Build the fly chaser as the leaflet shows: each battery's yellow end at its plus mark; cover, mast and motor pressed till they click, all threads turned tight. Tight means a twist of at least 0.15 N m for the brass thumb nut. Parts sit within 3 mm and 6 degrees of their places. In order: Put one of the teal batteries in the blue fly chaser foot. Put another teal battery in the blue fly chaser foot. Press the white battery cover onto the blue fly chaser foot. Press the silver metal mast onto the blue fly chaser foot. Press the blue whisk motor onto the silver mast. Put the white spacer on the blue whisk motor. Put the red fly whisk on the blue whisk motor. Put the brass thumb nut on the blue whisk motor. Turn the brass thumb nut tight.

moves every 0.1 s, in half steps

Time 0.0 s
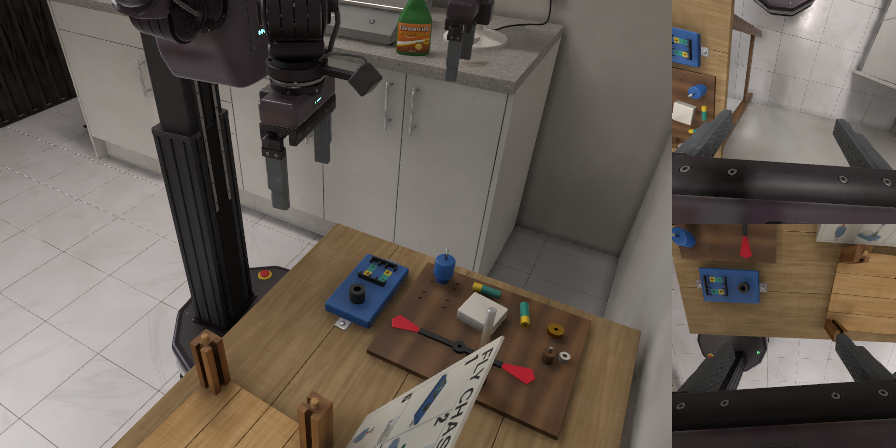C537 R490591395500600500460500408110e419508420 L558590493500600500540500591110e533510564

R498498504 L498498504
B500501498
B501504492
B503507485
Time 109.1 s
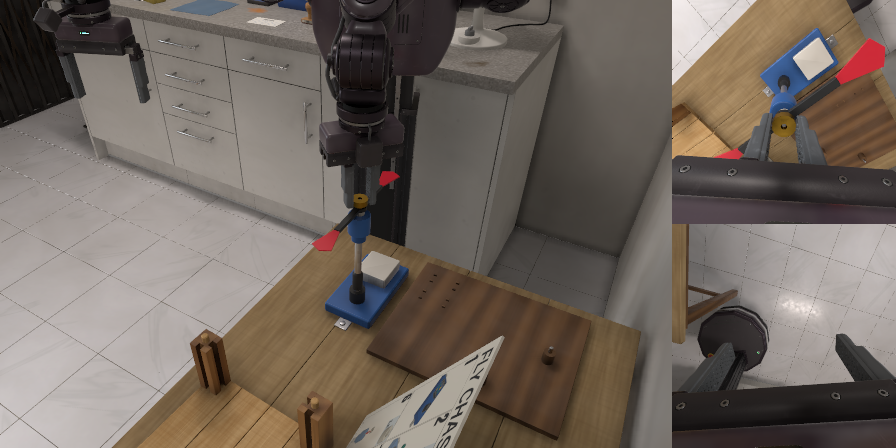C537 R404591464500600500402500519110e413507538 L509614416500600500596500527025e567510460

hold
hold
L504498502500474500500
L503498504500430500500
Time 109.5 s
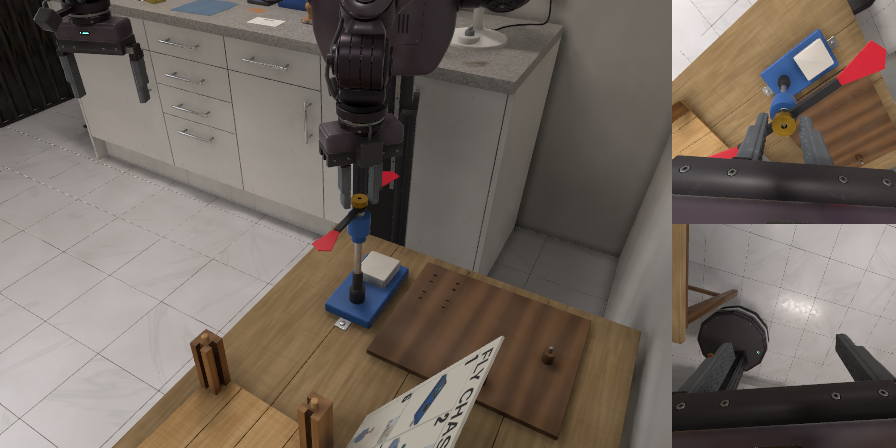C537 R404591464500600500402500519110e413507538 L509613416500600500594500534034e567510460

L503500504500398500500
L504500502500390500500
L504498502500390500500
L504498502500388500500
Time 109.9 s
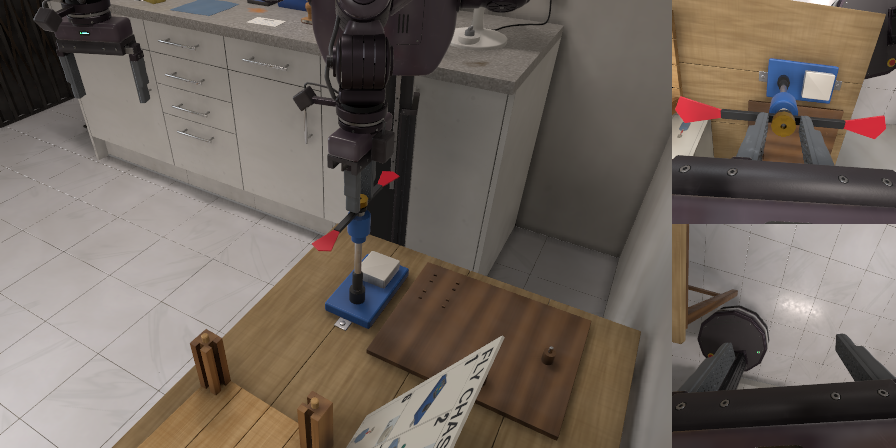C537 R404591464500600500402500519110e413507538 L509613416500600500540500592034e570516455

L502500501500388500500
L501500503500388500500
L503498504500388500500
L504498502500388500500
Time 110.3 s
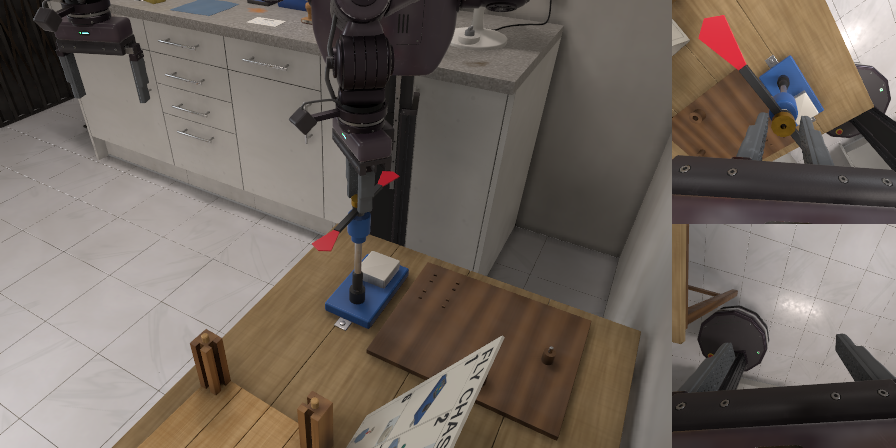C537 R404591464500600500402500519110e413507538 L509613416500600500457500590034e573522451

L504500502500388500500e499516493
L503500504500390500500
L503498504498388499500e494502499
L502498501498388499500e491494505
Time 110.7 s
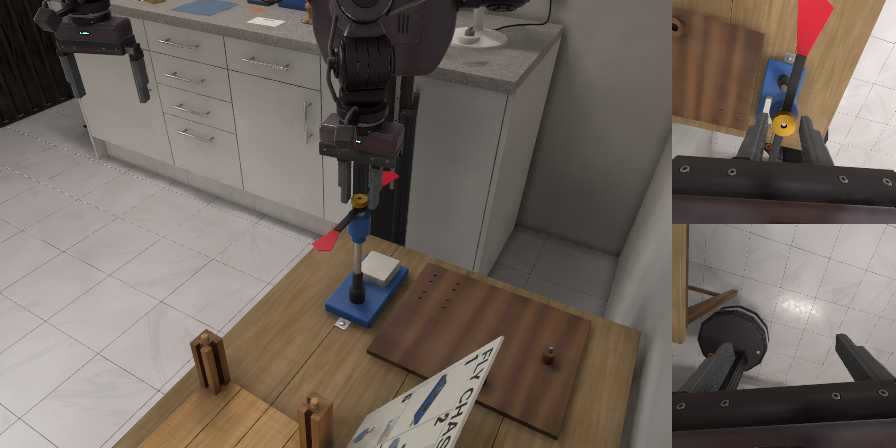C537 R404591464500600500402500519110e413507538 L509613416500600500404500526034e574525450

L502498501500388500500e493502501
L503498504500388500500e494504499
L504498502500388500500e493498501
L504500502500390500500e494502499
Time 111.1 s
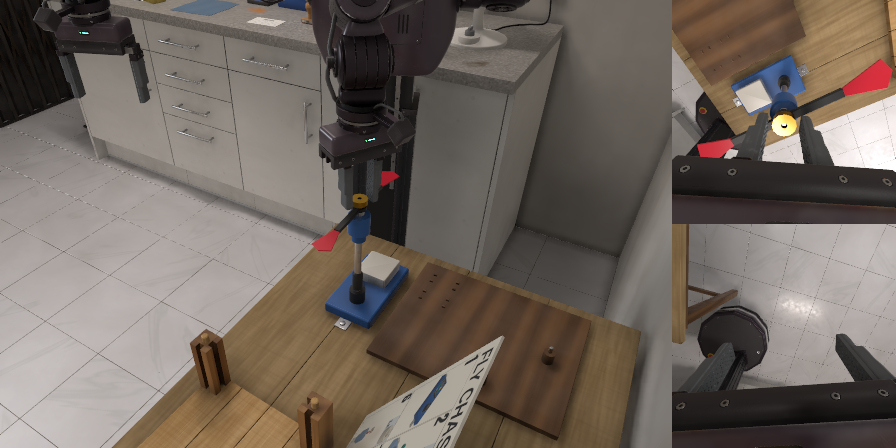C537 R404591464500600500402500519110e413507538 L509613416500600500417500444034e574524450

L504500502500388500500e494504499
L504498502500388500500e494502499
L501498503500388500500e494502499
L501498503500388500500e491502500
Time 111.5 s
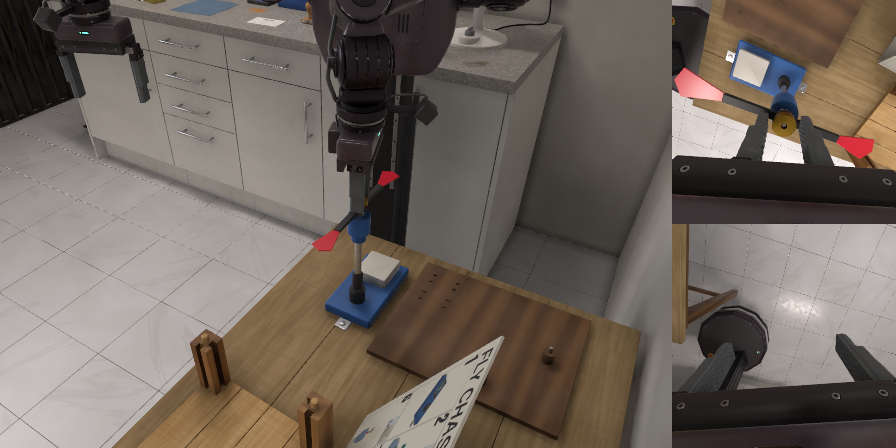C537 R404591464500600500402500519110e413507538 L509613416500600500487500401034e574524450

L503500504500414500500
L504498502500460500500e494502499
L504498502500490500500
hold
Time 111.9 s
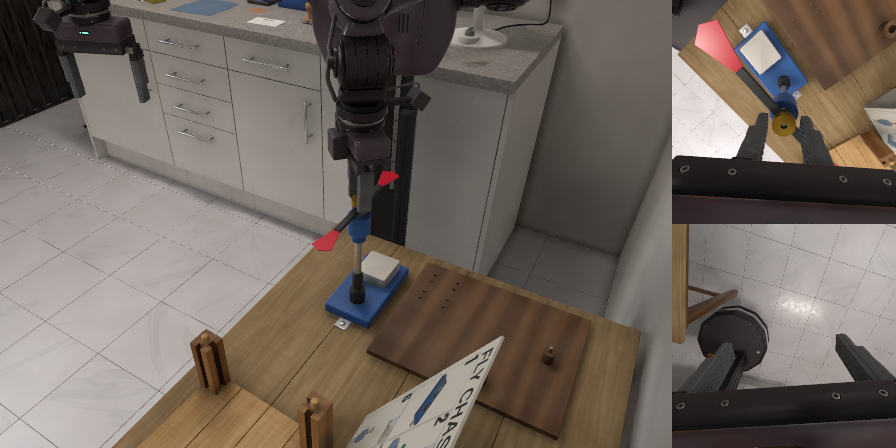C537 R404591464500600500402500519110e413507538 L509613416500600500527500404034e574524450

hold
L504500502500500500467
hold
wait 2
L501498503
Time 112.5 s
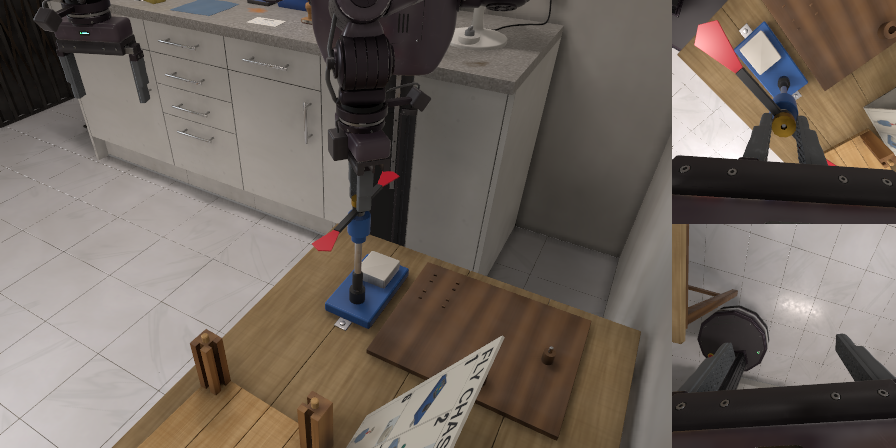C537 R404591464500600500402500519110e413507538 L509613416500600500527500404025e574524450

hold
L501498503500526500500
L503498504499570502500
L503498504499600502500e489478513
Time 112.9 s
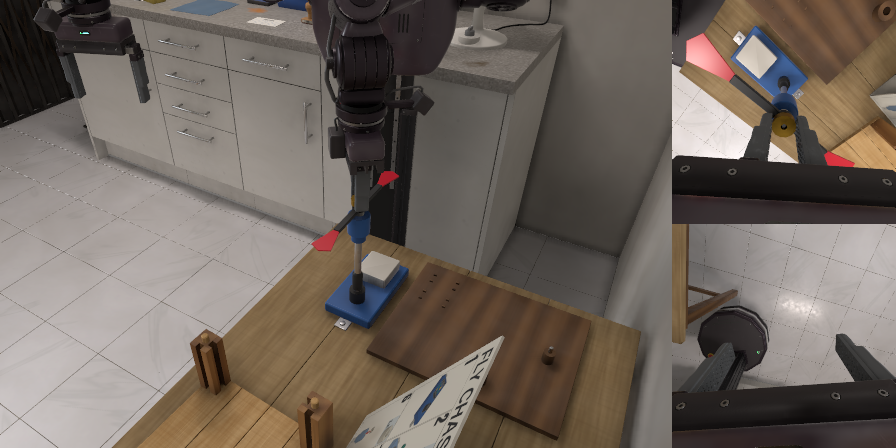C537 R404591464500600500402500519110e413507538 L509613416500600500502500400025e573523451

L501498503500608500500
L501498503500608500500
L501498503500608500500e483476516
L503498504500608500500
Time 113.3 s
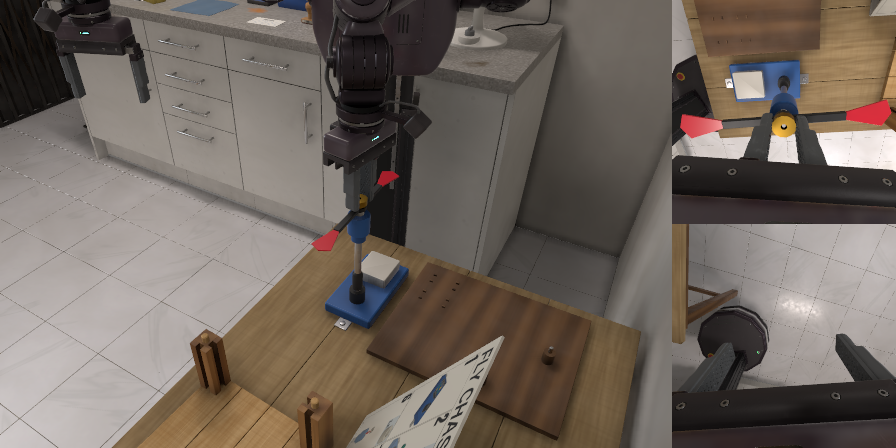C537 R404591464500600500402500519110e413507538 L509614416500600500436500424025e571517454

L503498504500608500500e488488510
L503498504500610500500e493500501
L503498504502610501500e494502499
L503498504502608501500e493502501
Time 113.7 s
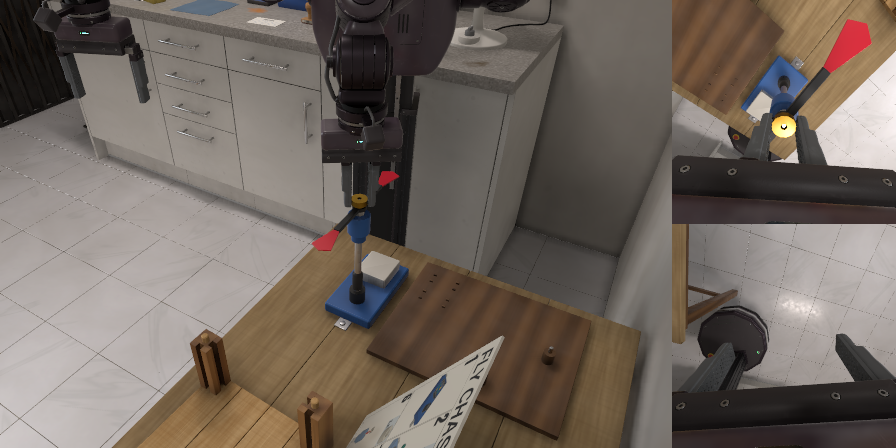C537 R404591464500600500402500519110e413507538 L509614416500600500400500507025e570515456

L503498504500608500500e493502501
L503498504500608500500e495504497
L504498502500608500500e495504497
L504498502500608500500e494504499
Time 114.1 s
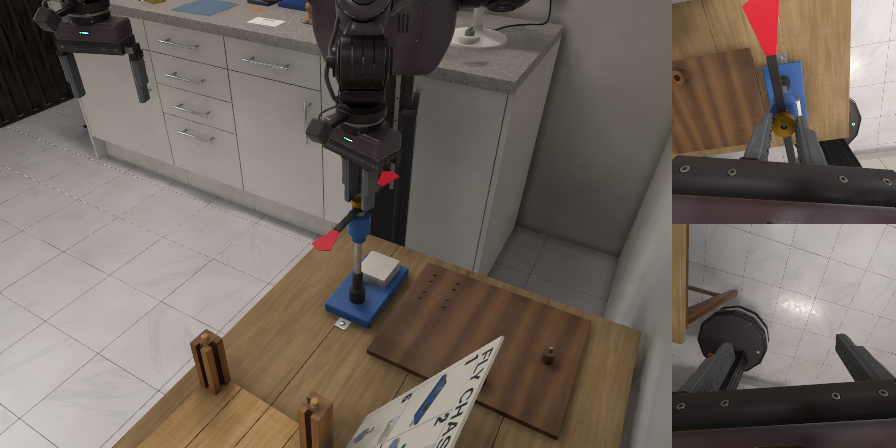C537 R404591464500600500402500519110e413507538 L509614416500600500438500578025e570514456

L504498502500610500500e493502501
L504498502500610500500e494502499
L504498502500608500500e494502499
L504498502500608500500e493502501
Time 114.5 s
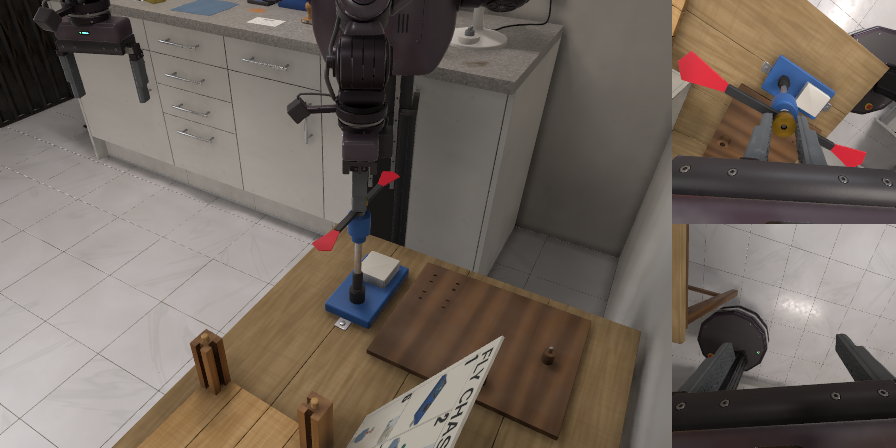C537 R404591464500600500402500519110e413507538 L509614416500600500517500599025e569514456

L504498502500608500500e493502501
L504498502500610500500
L504498502500610500500
L504498502500584500500
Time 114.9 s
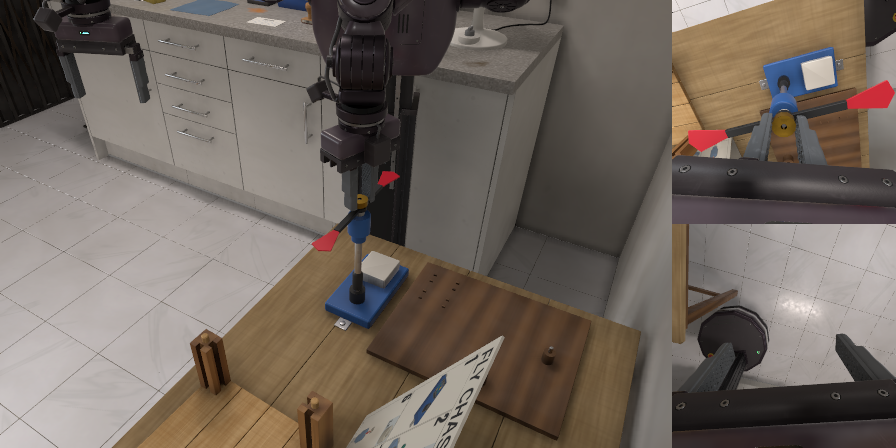C537 R404591464500600500402500519110e413507538 L509614416500600500584500554025e568512458

L504498502500540500500
L503498504500512500500
hold
hold
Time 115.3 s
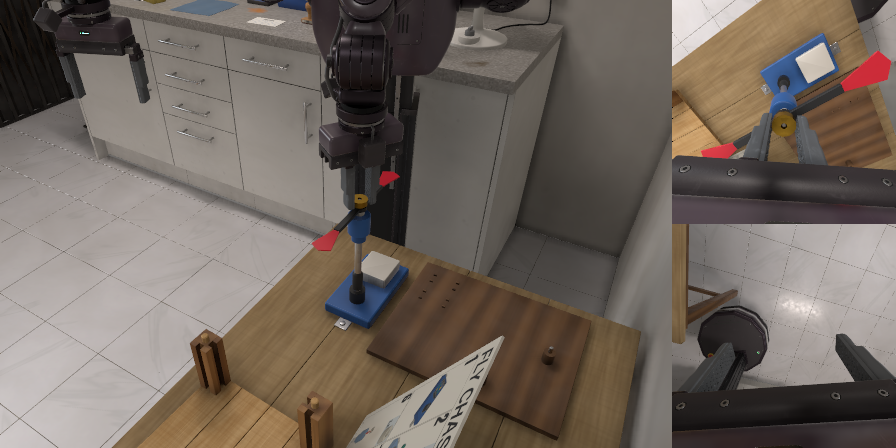C537 R404591464500600500402500519110e413507538 L509614416500600500592500539025e567511459

L503498504500502500525
hold
hold
hold
hold
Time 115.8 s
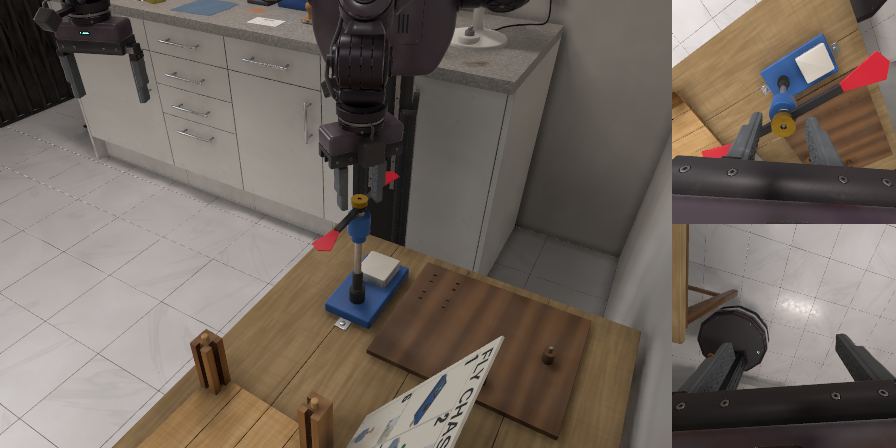C537 R404591464500600500402500519110e413507538 L509614416500600500592500538050e567510459

hold
L502486501
L502462501
L514448516500494500500
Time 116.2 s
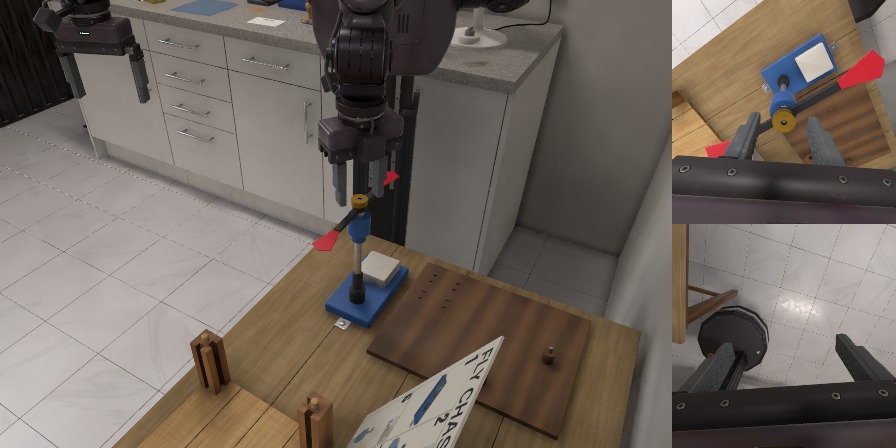C537 R404591464500600500402500519110e413507538 L509610416500600500592500538050e567509461

L534448544500486500500
L554464567500478500500
L566484579500474500500
L570496584502472501500
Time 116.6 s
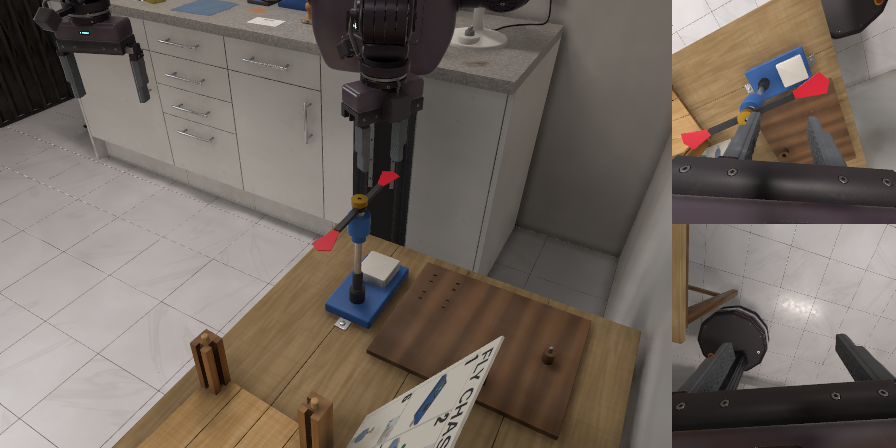C537 R404591464500600500402500519110e413507538 L519602429500600500586500551050e581502465

L569498585502470501500
L558500573500474500500
L541500553500482500500
L524500532501490498500
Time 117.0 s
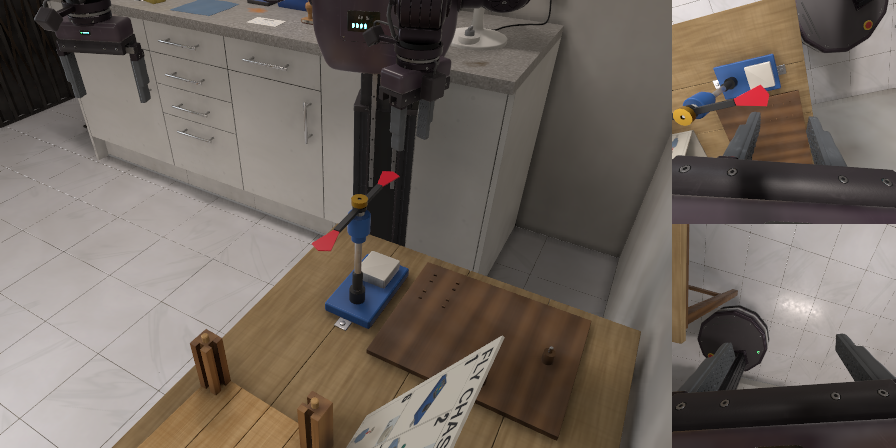C537 R404591464500600500402500519110e413507538 L531602444499600500575501566050e598501469

hold
hold
hold
hold
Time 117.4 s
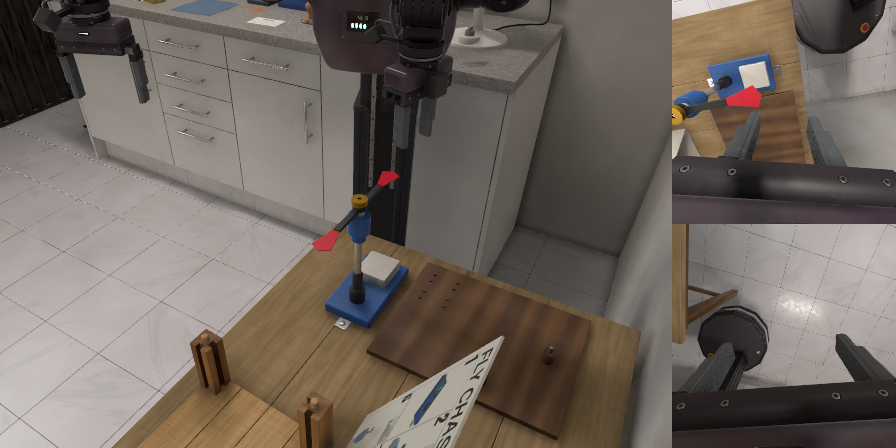C537 R404591464500600500402500519110e413507538 L532602445501600500574500568050e598501469

L504498504
hold
hold
hold
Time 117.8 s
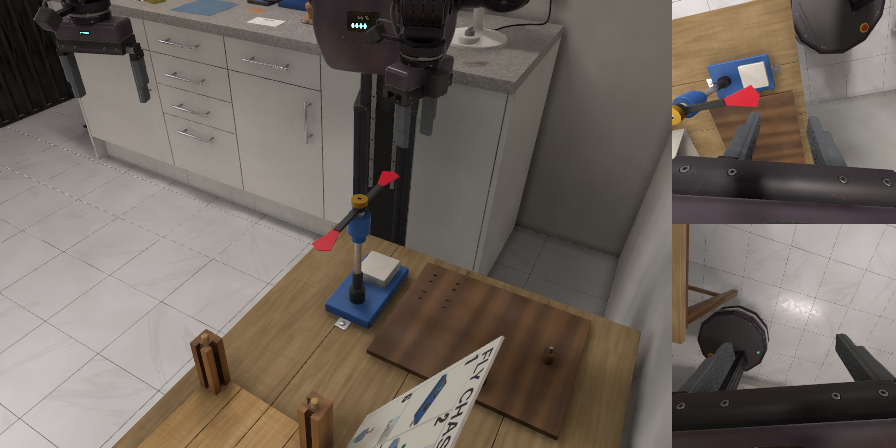C537 R404591464500600500402500519110e413507538 L533602446500600500574500568050e598501470

hold
hold
hold
hold
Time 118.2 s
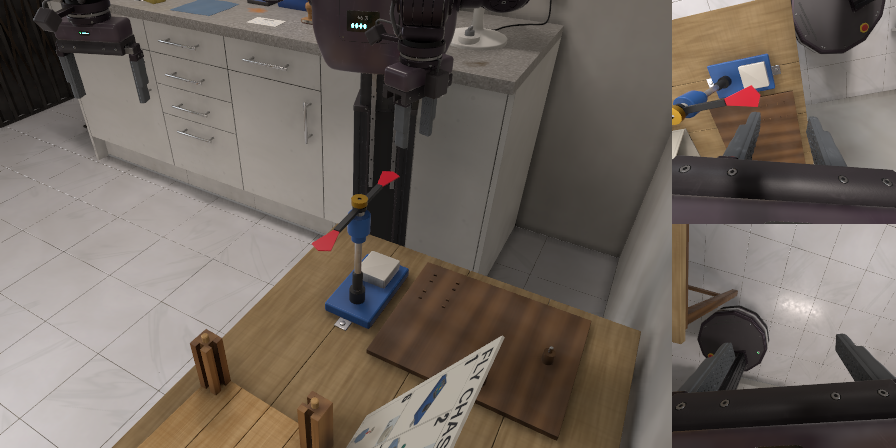C537 R404591464500600500402500519110e413507538 L532602445501600500574500568050e598501469

hold
hold
hold
hold
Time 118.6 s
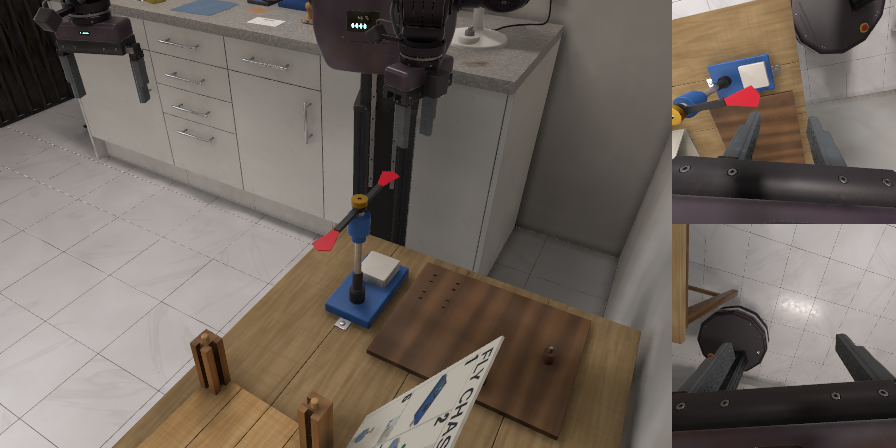C537 R404591464500600500402500519110e413507538 L532602445501600500574500568050e598501469

done
